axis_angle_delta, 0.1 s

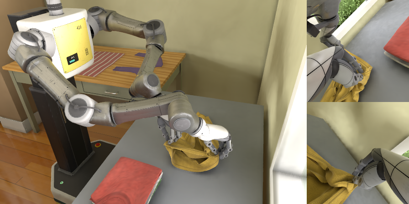R 876 -189 97, 14 8 -99, 84 52 16, 0, tips 18 46 133, 25 59 135, 6 59 135, -11 54 131. L 686 -186 92, 1 0 -100, -96 29 -1, 0, tips 18 -48 132, 25 -61 135, 6 -60 134, -11 -57 132. Base. Camera 964 -834 700, -39 76 -53, 90 43 -5

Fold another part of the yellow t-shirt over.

right position: -0.4 0.7 0.4; rotation: 0.15 -0.14 -0.98 2.1; thumb: 0.1 1.1 -0.4; index: -0.1 -0.8 -0.3; middle: 0.0 -0.3 -0.2; ring: 0.0 0.0 0.0
left position: -2.6 0.5 0.8; rotation: 0.01 0.01 -1.00 2.6; thumb: 0.0 -0.6 -0.3; index: -0.2 0.7 -0.2; middle: 0.0 0.2 -0.1; ring: 0.0 0.0 0.0
base: 0.0 0.0 0.0
